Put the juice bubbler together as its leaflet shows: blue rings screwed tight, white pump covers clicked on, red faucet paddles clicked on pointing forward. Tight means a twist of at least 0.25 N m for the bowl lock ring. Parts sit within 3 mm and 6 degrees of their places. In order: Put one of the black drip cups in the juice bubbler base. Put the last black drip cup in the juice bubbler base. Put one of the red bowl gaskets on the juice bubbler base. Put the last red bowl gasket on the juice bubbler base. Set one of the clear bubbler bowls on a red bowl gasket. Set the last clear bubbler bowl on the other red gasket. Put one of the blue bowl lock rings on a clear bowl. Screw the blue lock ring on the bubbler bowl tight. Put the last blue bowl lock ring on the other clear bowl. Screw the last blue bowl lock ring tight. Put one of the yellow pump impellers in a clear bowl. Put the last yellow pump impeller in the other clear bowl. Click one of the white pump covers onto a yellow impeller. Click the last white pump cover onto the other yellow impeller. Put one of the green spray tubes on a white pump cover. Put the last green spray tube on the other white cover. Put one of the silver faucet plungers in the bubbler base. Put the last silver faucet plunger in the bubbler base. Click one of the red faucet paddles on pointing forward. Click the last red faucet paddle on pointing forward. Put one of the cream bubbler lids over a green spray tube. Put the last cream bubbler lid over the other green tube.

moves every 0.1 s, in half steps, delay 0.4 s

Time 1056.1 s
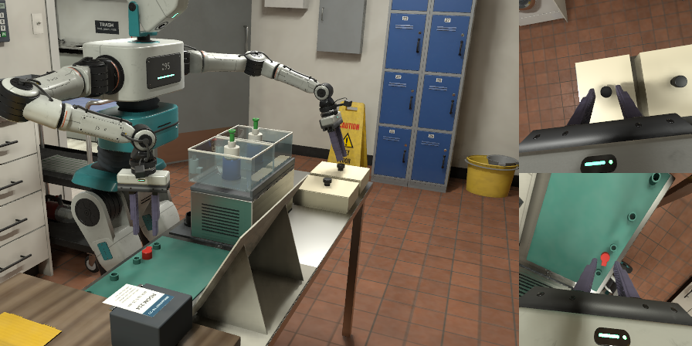C519 R428654570500600500400500504040e363560546 L588646731532594486460500408050e499561765

R500564500500504500500
R501552497500504500500
R500536500
R500518500
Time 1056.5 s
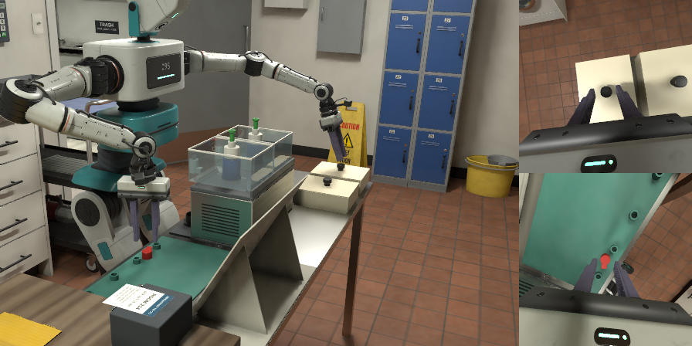C519 R428665570500600500400500507040e367561545 L588646731532594486460500408050e499561765

R500508500
hold
hold
R500500500500500500483
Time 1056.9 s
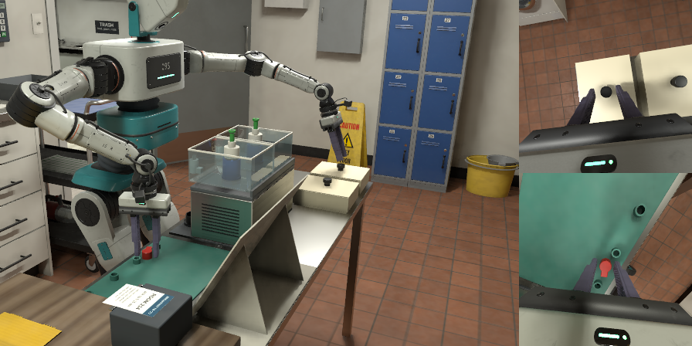C519 R428671570500600500400500508040e372562544 L588646731531594486460500408050e499561765

hold
hold
hold
hold
hold
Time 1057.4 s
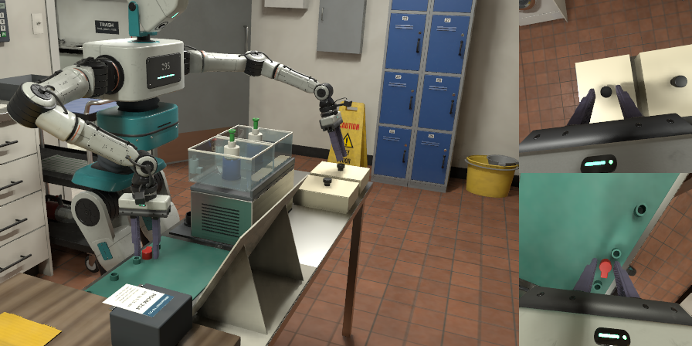C519 R428672570500600500400500508030e372562544 L588646731531594486460500408050e499561765

R500474500500496500494
R501444502500490500500
R500416504500480500500
R501396506500472500500
R502384510501468502500
